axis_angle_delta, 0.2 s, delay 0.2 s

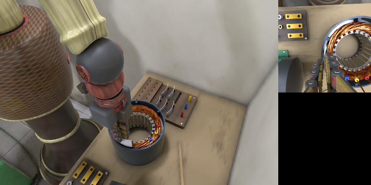R 337 -443 197, 0 0 -100, 73 68 0, 3. Camera 335 -710 684, 16 63 -76, 96 -29 -4

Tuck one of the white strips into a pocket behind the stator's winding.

position: 0.1 -0.1 -3.0; rotation: -0.19 -0.98 0.00 0.4; gripper: 0.0
